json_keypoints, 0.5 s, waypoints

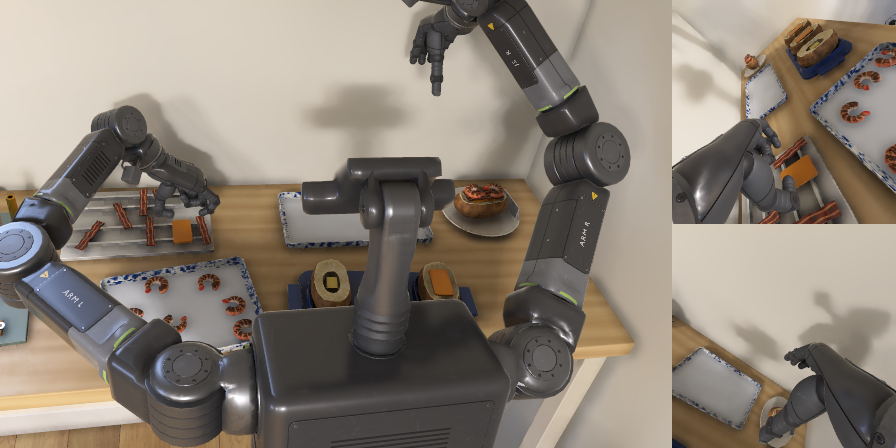R 560 -201 1228, 0 0 -100, 100 0 0, 96, tips 15 -12 123, 21 106 124, 4 106 125, -13 107 122, -28 104 102. L 563 221 916, 1 0 -100, -3 100 0, 28, tips 16 -17 106, 16 -77 107, 6 -44 74, -10 -40 66, -22 -39 60. Base. Camera -430 213 1732, 74 -22 -63, -19 -98 11
{"right": {"points": [560.0, -200.6, 1347.5, 501.7, -200.7, 1227.7, 617.7, -200.7, 1227.4], "thumb": [14.9, -12.0, 123.1], "index": [21.1, 105.6, 124.2], "middle": [3.9, 106.3, 125.3], "ring": [-12.5, 106.7, 121.6], "little": [-28.1, 104.4, 102.2]}, "left": {"points": [561.5, 221.1, 1036.0, 562.2, 244.7, 915.9, 563.7, 196.8, 916.1], "thumb": [16.1, -17.4, 106.4], "index": [16.3, -76.7, 107.3], "middle": [6.2, -43.8, 74.2], "ring": [-9.5, -40.1, 66.1], "little": [-21.7, -38.7, 59.8]}, "base": [0.0, 0.0, 0.000]}

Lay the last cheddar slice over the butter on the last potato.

{"right": {"points": [560.0, -201.3, 1346.9, 501.7, -201.4, 1227.0, 617.7, -201.3, 1226.8]}, "left": {"points": [567.6, 231.0, 1028.7, 567.7, 254.8, 908.7, 569.4, 207.2, 908.7], "thumb": [15.9, -17.5, 106.1], "middle": [6.2, -43.8, 74.3], "ring": [-9.6, -40.4, 65.3], "little": [-21.5, -38.7, 59.7]}, "base": [-0.6, -0.1, 0.000]}
